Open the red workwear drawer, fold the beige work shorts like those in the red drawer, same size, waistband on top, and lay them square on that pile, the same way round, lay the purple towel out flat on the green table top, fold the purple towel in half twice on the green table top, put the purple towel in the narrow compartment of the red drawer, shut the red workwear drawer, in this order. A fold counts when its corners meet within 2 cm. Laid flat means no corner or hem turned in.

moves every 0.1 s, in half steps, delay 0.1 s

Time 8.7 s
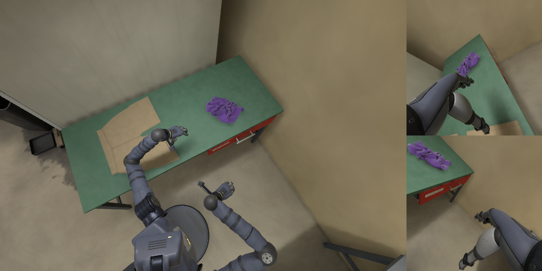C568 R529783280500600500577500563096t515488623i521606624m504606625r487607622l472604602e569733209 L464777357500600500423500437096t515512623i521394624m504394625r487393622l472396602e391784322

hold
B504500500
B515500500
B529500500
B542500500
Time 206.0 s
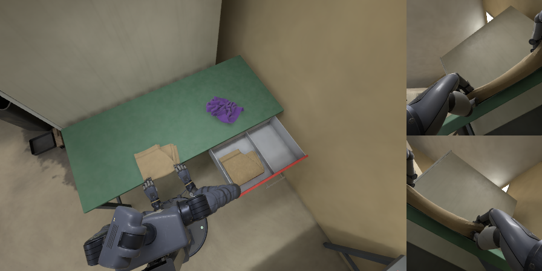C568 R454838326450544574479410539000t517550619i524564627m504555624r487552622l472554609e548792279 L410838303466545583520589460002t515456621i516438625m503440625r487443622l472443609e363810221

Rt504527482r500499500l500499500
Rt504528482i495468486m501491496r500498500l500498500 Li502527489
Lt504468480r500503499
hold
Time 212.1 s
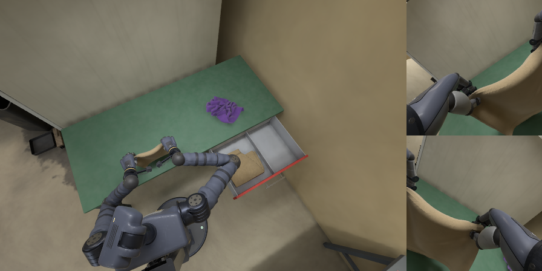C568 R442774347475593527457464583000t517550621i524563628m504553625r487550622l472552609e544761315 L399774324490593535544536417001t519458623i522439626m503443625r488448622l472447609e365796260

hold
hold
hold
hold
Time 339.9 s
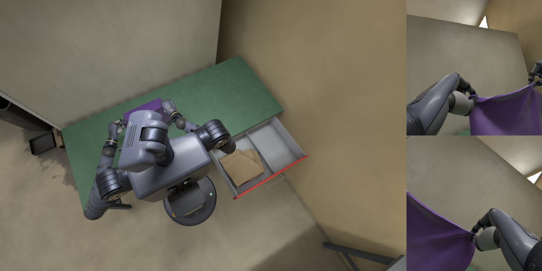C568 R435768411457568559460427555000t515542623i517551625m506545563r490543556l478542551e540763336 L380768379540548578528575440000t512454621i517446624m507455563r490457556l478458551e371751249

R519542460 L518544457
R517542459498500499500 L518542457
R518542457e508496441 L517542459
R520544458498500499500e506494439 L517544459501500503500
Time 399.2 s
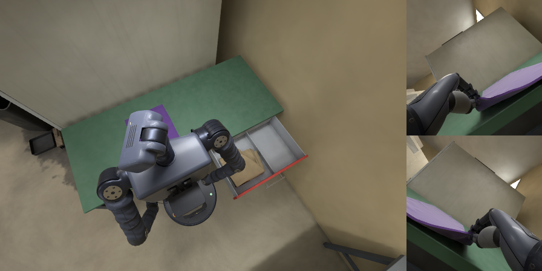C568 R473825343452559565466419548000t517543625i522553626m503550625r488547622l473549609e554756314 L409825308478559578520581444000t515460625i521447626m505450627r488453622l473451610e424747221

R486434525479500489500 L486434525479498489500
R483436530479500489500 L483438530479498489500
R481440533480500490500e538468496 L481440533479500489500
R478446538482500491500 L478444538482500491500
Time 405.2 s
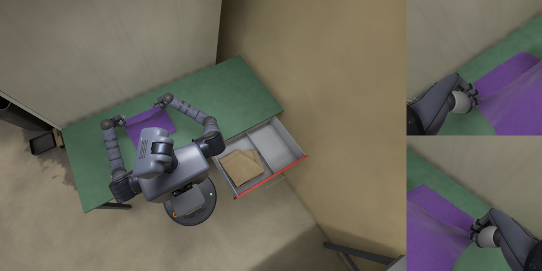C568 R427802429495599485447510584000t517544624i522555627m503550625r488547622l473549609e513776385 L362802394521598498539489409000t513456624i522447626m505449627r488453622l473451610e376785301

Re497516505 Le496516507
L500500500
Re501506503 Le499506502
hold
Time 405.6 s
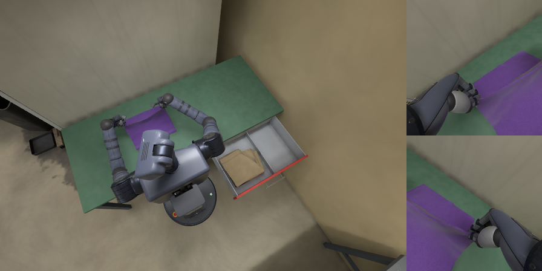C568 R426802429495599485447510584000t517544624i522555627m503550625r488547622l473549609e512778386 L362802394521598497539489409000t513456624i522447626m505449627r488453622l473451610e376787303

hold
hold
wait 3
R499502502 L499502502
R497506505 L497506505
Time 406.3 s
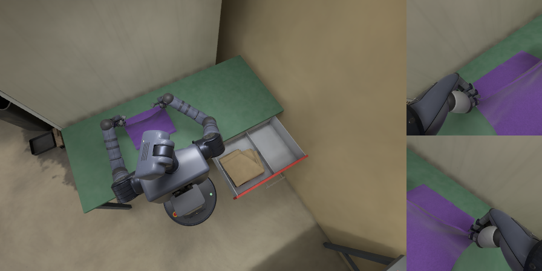C568 R426802429495599485447510584000t517544624i522555627m503550625r488547622l473549609e512779386 L362802394521598498539489409000t513456624i522447626m505449627r488453622l473451610e376788303

R493508510 L494508513
R491512518498500499500 L492512519
R488518523 L489518524498500499500
R485524526498500499500 L487522527
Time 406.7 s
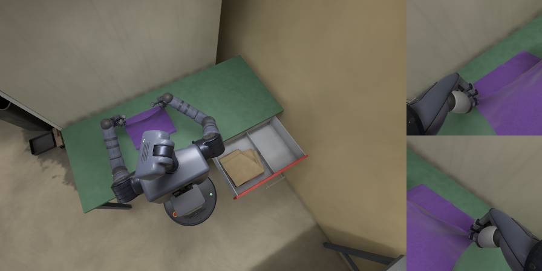C568 R425804432495599484447511584000t517544624i522555627m503550625r488547622l473549609e510778387 L360804397522598497539489409000t513456624i522447626m505449627r488453622l473451610e375786305

R484526528498500499500 L487524527498500499500
R486524529 L487526527498500499500
R485526526498500499500 L487528527497500498500
R486528525 L487528527
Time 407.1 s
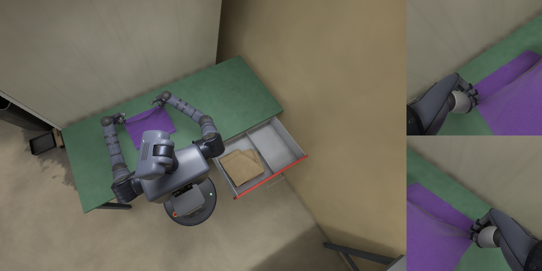C568 R422810438496598483447513584000t517544624i522555627m503549625r488547622l473549609e505776388 L357810403523597495539487409000t513456624i522447626m505449627r488453622l473451610e375784310

R488530526498500499500 L487528527497500501500
R488530523496500500500 L486528525497500501500e491484518
R488530523 L488530523497498498500e483480515
R488530523498502499500 L487532520e488480518
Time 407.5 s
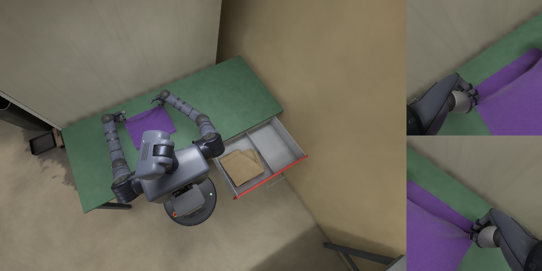C568 R419816443497598480447516583000t517544624i522555627m503549625r488547622l473549609e500775389 L355816408523597493538484409000t513456624i522447626m505449627r488453622l473451610e374780315

R489532521498502496500 L489532521498500499500e498482522
R489532521497500498500 L490532520497500498500
R490534520 L490534520
R491534518498500499500 L490534520498500499500
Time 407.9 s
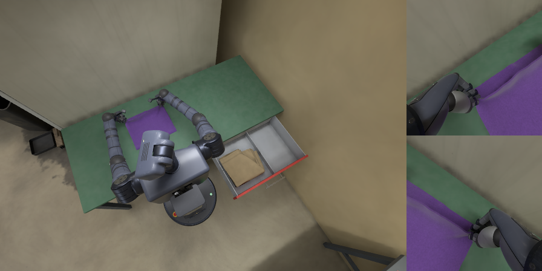C568 R417823448499597478448518583000t517544624i522555627m503549625r488547622l473549609e493772389 L352823413525596490539481410000t513456624i522447626m505449627r488453622l473451610e374776320

R492536516 L491534518
R490534515498500499500 L490534515498500499500
R493530515 L492532512
R493524510 L495522511
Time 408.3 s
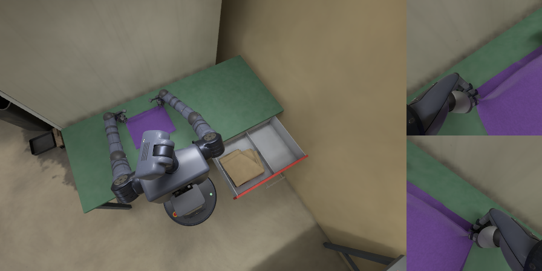C568 R415831451499597476448520583000t517545624i522555627m503549625r488547622l473549609e486768389 L350831416526596489538479410000t513456624i522447626m505449627r488453622l473451610e375772326

R498516506 L497516505
R499508502 L498508503499500502500
L500504500
R500502500
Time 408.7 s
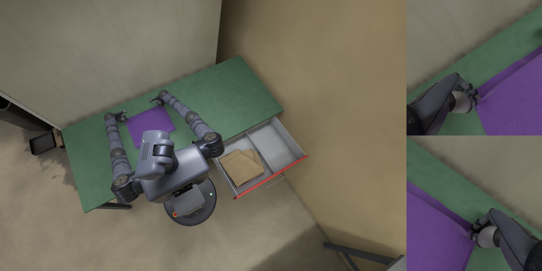C568 R414834453499597476448520583000t517545624i522555627m503549625r488547622l473549609e484767389 L350834418526596489538479410000t513456624i522447626m505449627r488453622l473451610e375770328

hold
R500500500
L500500500
hold
R499500502 L499500502
R498502503 L500500504
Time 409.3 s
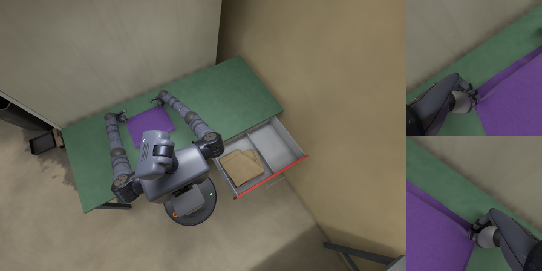C568 R414834453499597476448520583000t517545624i522555627m503549625r488547622l473549609e483767389 L349834418526596489538479410000t513456624i522447626m505449627r488453622l473451610e375770328

R497502505 L498502506
R497502505 L497502505
R496502507 L497502505
R498502506 L496502507
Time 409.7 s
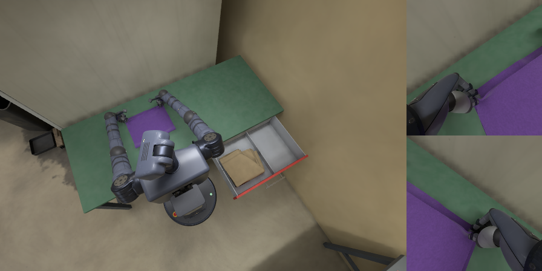C568 R413835454499597476448520583000t517545624i522555627m503549625r488547622l473549609e481764390 L349834419526596489538479410000t513456624i522447626m505449627r488453622l473451610e376767330

R498502506 L497502505
L498502503
R499500502
hold
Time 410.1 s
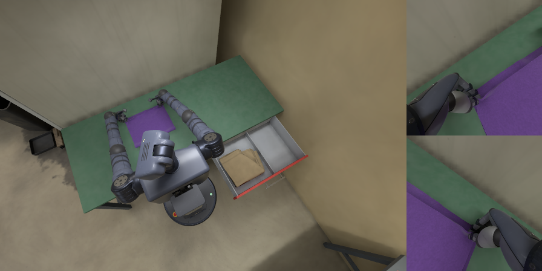C568 R413835455499597476448520583000t517545624i522555627m503549625r488547622l473549609e479763390 L348835420526596489538479410000t513456624i522447626m505449627r488453622l473451610e376765332

hold
R500500500
hold
Rt504540475
Rt503531483i497478490m502492496r499502500l499502500 Lt507469483i497520490m500511493r500498500l499498500
R499498502t500512494i498489495m501499498r500505500l499505500 L499498502502500501500t504488495i498509496m499504496r500495500l499495500
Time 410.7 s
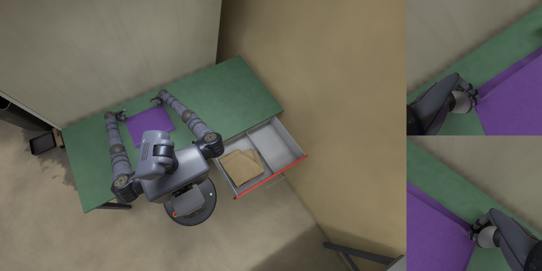C568 R413835455499597476448520583000t517544624i522555627m504550625r488547622l473549609e479762390 L348835420526596489538479410000t513456624i522447626m505448627r488453622l473451610e376765332

R499496502503500502500t498491500i499506499m500510500r500513500l499513500 L499496502504500500500t502509500i499493499m499492498r500487500l500488500
R498494503505500503500t498495500i499499498m500504500r500506500l499505500 L498494503506500502500t502505501i498499499m499498498r500494500l500495500
R500496504508500503500t497485501i499505498m500512501r500509500l500508500 L497494505507500504500t503514501i499491499m500492498r500491500l500491500
R496494507508500505500t498491501i499503499m500506501r500504500l501504500 L496494507508500505500t502508501i500495500m500496500r500496500l500495500
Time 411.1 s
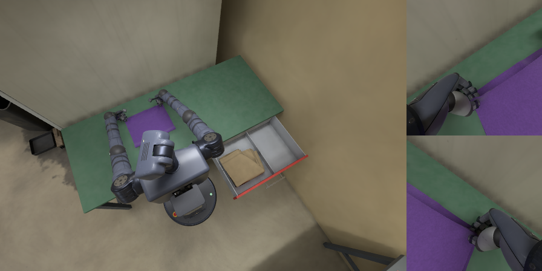C568 R412834456498598480447516584006t515537624i521558625m504557625r487557622l471559609e481764390 L348834421524597493539483409006t515463624i521442625m504442625r488443621l472442610e376767331

R496494507508500505500t499488500i500511500m500511500r500510500l501511500 L496494507508500505500t500512500i500489500m500489500r500488500l500491500
R496492509507500504500t500497500i500504501m500503500r500505500l501505500 L496494507507500504500t499503500i500497500m500496500r500495500l500495500
R496494507508500503500t501491500i500510501m500509500r500511500l500511500 L496494507508500503500t499509500i500491500m500490500r500489500l501491500
R496492507509500504500t501497500i500503500m500503500r500504500l500504500 L496492507509500504500t500503500i500497500m500497500r500497500l500495500
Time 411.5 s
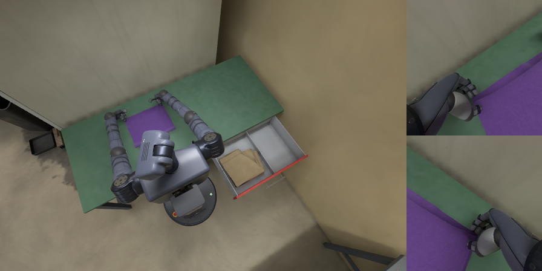C568 R411833458495599486447509584025t515527624i521567626m504567625r487567622l472569609e483766389 L347833423521598498539490408025t515473624i521433625m504433625r488432622l472432610e376769329

R499490502507500504500t500490500i500509500m500510500r500510500l500510500 L498490503507500504500t500510500i500490500m500491500r500491500l500489499
R502488501507500504500t500498500i500502500m500502500r500502500l500502500 L503488499505500503500t500503500i500498500m500498500r500498500l500496499
R503488499505500503500t500494500i500506500m500506500r500506500l500506500 L504488498505500503500t500506500i500494500m500494500r500494500l500494500
R502488497505500503500t500498500i500502500m500502500r500502500l500502500 L501488498505500503500t500503500i500497500m500497500r500497500
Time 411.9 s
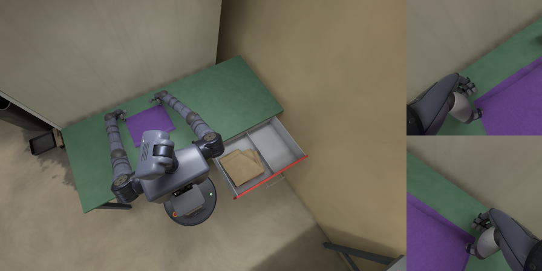C568 R411830458492599491447504585039t515520624i521574626m504574626r487574622l472576609e487769389 L347830423518598503539495408039t515480624i521426625m504426625r487426622l472423609e376773326

R499486497505500503500t500496500i500503500m500503500r500503500l500503500 L499488497505500503500t500503500m500497500r500497500l500497500
R502490497503500502500i500502500r500502500l500502500 L500488496506500502500i500499500
R500488496503500502500m500501500 L502488497i500499500m500499500r500499500
R502488497503500502500 L502488497503500502500
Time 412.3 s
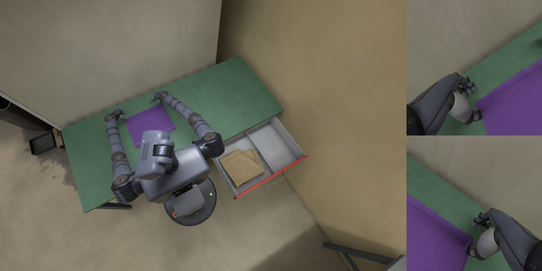C568 R411828458490599494447500585045t515516624i521577626m504577626r487578622l472580609e490771388 L347828423517598506539499408045t515483624i521423625m504423625r487423622l472421609e375775322

R503488495503500502500 L502486497503500502500
R503490495503500502500m500501500 L503490495503500502500t500501500l500499500
R502490497503500502500 L503492495
R502492497 L502494497502500501500
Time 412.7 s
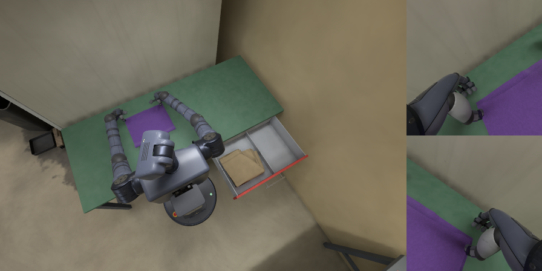C568 R412825457488599496447497585046t515516624i521577626m504578626r487578622l472580609e493773388 L347825422515598509539502408046t515484624i521423625m504423625r487422622l472420609e375777320

R502496497 L501494498
L501498498502500501500
R500498500
hold
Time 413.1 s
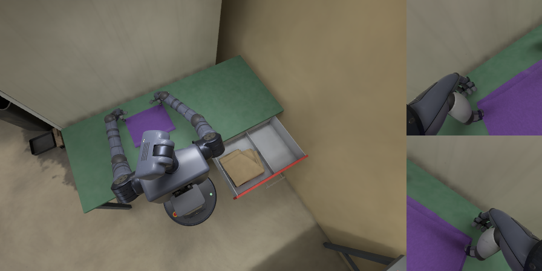C568 R412825457488599497447497585046t515516624i521577626m504578626r487578622l472580609e493774388 L347825422514598510539503408046t515484624i521423625m504423625r487422622l472420609e375778319

R500498500502500501500 L500498500
hold
hold
R498502499 L500502500
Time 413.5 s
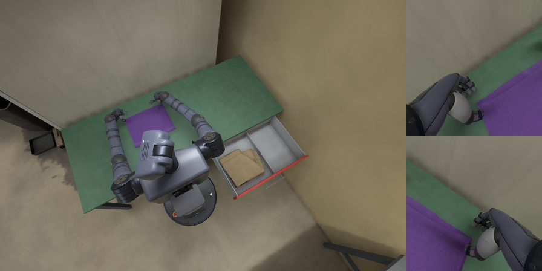C568 R412825457488599497447496585046t515516624i521577626m504578626r487578622l472580609e494774387 L347825422514598510539503408046t515484624i521423625m504423625r487422622l472420609e375778319

R499506497499502497500 L503506499499498502500
R497510493499502494500 L506510499496498502500
R495514492499502494500 L508514498494496506500
R495522490498504492500 L511520498493494507500
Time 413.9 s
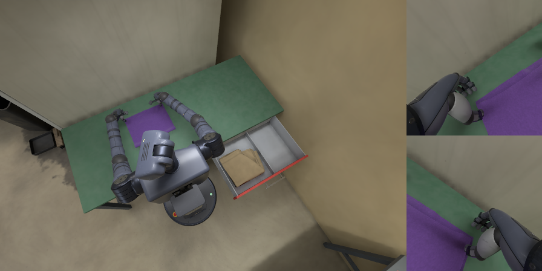C568 R411827456491600497448498585046t515516624i521577626m504578626r487578622l472580609e492774387 L348827421512599507541502409046t515484624i521423625m504423625r487422622l472420609e376778319

R493526488499504490500 L516526498490494508500
R493528488498504489500 L516528498489494510500
R493528486498504489500 L514528500489492510500
R495522490499504490500 L511524498490494508500
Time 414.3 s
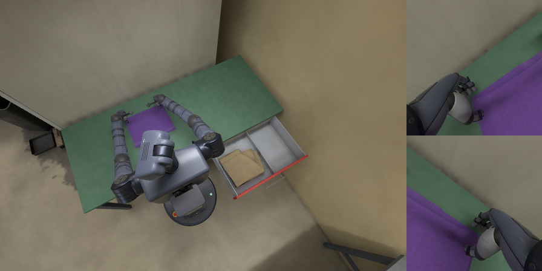C568 R410833453498600495451503587046t515516624i521577626m504578626r487578622l472580609e487773386 L351833421505600500546498411046t515484624i521423625m504423625r487422622l472420609e380779321

R494516491500502493500 L510516499493496507500
R496510495500502496500 L506512499
R499508494499502497500 L506508499496498502500
R499504497 L503504499
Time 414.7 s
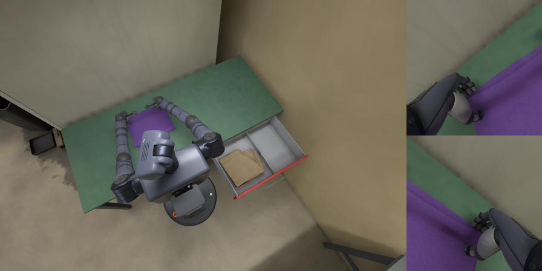C568 R410836452502600495452505588046t515516624i521577626m504578626r487578622l472580609e484772385 L352836420502600496548496412046t515484624i521423625m504423625r487422622l472420609e381779323

hold
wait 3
L500502500
R502504501 L500504500
L500504500
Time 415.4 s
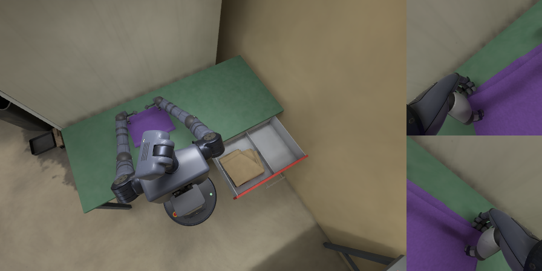C568 R410836452502600495452506588046t515516624i521577626m504578626r487578622l472580609e483772385 L352836420502600496548496412046t515484624i521423625m504423625r487422622l472420609e382779323

R500504500 L501504498
R500506500 L501504498t501500500
L500504500
L500504500
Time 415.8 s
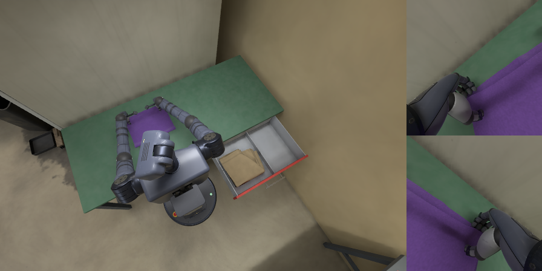C568 R410837452502600495452505588046t515516624i521577626m504578625r487578622l472580609e483772385 L352837420502600496548496412046t515484624i521423625m504423625r487422622l472420609e382779323

Rm501500500 L500504500t501501500
hold
L500504500
Ri500501500
Ri500501499 Lm501500501l500501500
R501504498
Rt500501500i501500500r500497500l500497500 Lr500502500l500503500
R501504498t501509499i500495500m500498500r500494500l500494500 L501504498t501491499i500505499m500502499r500506500l500506500
R502504497t501520496i500489499m500495499 L502504497t501480496i500510498m500505498
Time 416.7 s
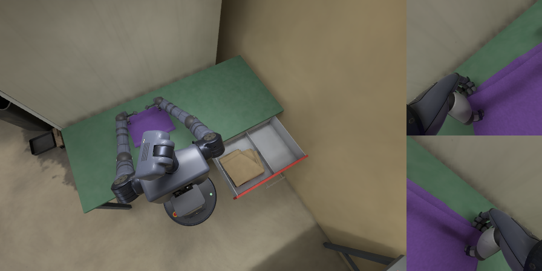C568 R410837452502600495452505588046t515517624i521577625m505578625r487576622l472578609e483772384 L352837420502600496548496412046t515484624i521423625m505423626r487423622l472422609e382779323

R503504495t503533490i499482497m500490498r500496500 L503504495t503467490i500517496m500509497r500504500
R503504495t504538484i499478494m500487496r500496500l501496500 L502504494t504462485i499521495m500512497r500503500l501503500
R503502495t503525489m500488497r500494500l501494500 L500502496t503473489i499517496m500511498r500505500l501505500
R503500495t501509497i500490497m500493499r500493500l500493500 L502500497t501488496i500511498m500507500r500507500l500507500
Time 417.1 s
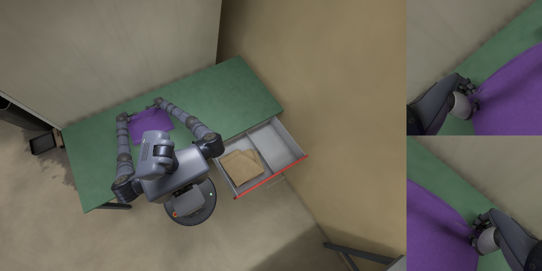C568 R410837451502600495452505588003t517546617i521563623m505565622r487570622l472572609e485774384 L353837419502600496548496412006t517456618i520436623m504434622r487430622l472428609e382780322

R502500497t500501502i500492499m500498502r500494500l500494500 L503500495t501493498i500510498r500507500l500507500
R500502496t499495504i500494500r500495500l500495500 L502502494t500499501i500508499m500504501r500506500l500506500
Rt499493504i500496500r500496500l500496500 Lt499502501i500506499m500503500r500505500l500505500
Rt499494503r500496500l500496500 Lt499504502i500505499m500502500
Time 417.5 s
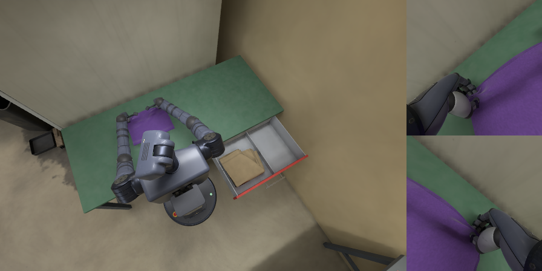C568 R411837450502600495452505588004t516543620i521562625m505563624r487562622l472564609e485774384 L353837419502600496548496412006t517457620i521437625m504436625r487438622l472436609e382781321

Rt499494502i500498500m499500501r500496500l500496500 Lt499505502i500503500r500503500l500503500
Rt499495502i500499500r500499500l500499500 Lt499505502r500501500l500501500
Rt499491502i500503500m500503501r500504500l500504500 Lt499508502i500499500m500498500r500496500l500496500
R501502498t499487503i500507501m500506501r500509500l500508500 Lt499512502i500495500m500495500r500491500l500491500
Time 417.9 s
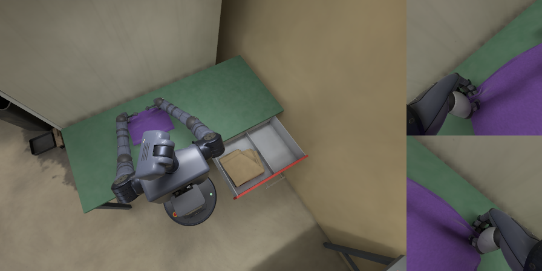C568 R411837450502600495452505588008t516539622i521561625m504562624r487559622l472561609e485774384 L354837418502600496548496412010t516462622i521438625m504437625r487441622l472439609e382781321

Rt499487502i500507501m500507501r500509500l501508500 Lt499512502i500494500m500494501r500491500l500491500
Rt500489502i500506501m500506501r500506500l500506500 Lt499510502i500495501
Rt500490501i500505500 Lt499508502i500496501
Ri500504500m500503500 Lt499506501
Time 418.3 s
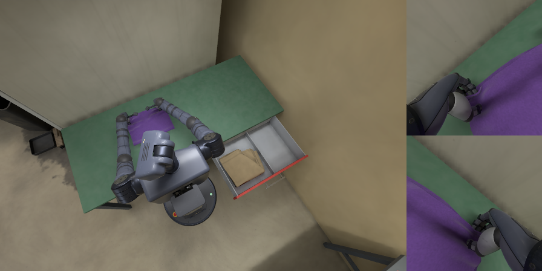C568 R411837449502600495452505588025t515527624i521567625m504568625r487569622l473570610e486774384 L353837418502600496548496412027t515474624i521432625m504432625r487431622l472429609e382781321

Rt500493500i500504500m500503500 L500504500t500505501i500498500m499499500
hold
Lt500503500
Rt500504500i500499500m500500501r500496500l500496500
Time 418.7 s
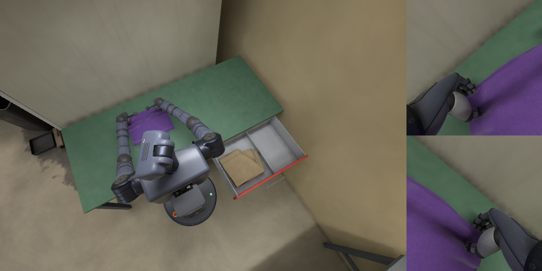C568 R411837450502600495452506588032t515523624i521570625m504570625r487569622l472571610e486774384 L354837418502600496548496412031t515477625i521431625m504431625r487431622l472429609e382781321

Rt501516497i500493499m500497499 Lt500502500
Rt502526492i500487497m500494498
Rt502524492i500487497m500493498r500498500l500498500
Rt501509498i500494499r500497500l500497500 Lt500501500i501499500
